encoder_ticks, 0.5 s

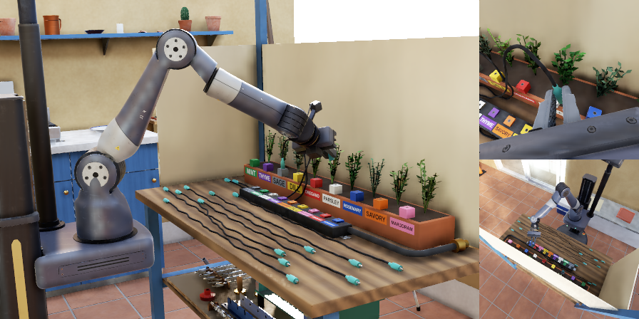R joints 26 40 79 75 44 -117, 676 -132 199, 78 37 -51, 54 -81 23, 12. Torso joints 492. Base. Camera -290 -1504 505, 44 88 -19, 89 -45 -4
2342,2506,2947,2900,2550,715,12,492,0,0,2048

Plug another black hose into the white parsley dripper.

2259,2540,3028,3281,2399,569,0,492,0,0,2048
